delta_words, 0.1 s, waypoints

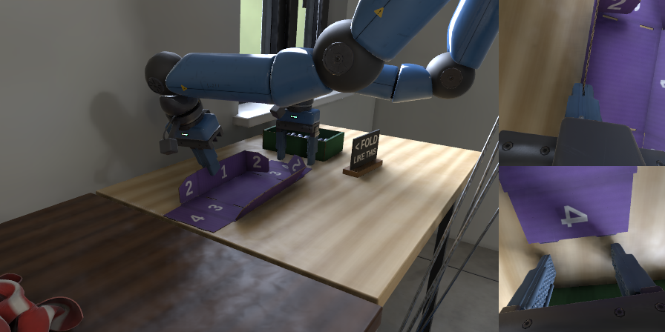R 126 328 1039, 1 100 1, -88 1 48, 70. L -70 293 846, 32 88 35, 85 -9 -53, 1. Base. Camera 1061, 1 32 95, 100 -3 0

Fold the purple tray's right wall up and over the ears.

R left 2 down 1 near 2 tipnear 1 tipleft 1 L right 1 down 2 away 1 tipaway 0 close 1 B500500500
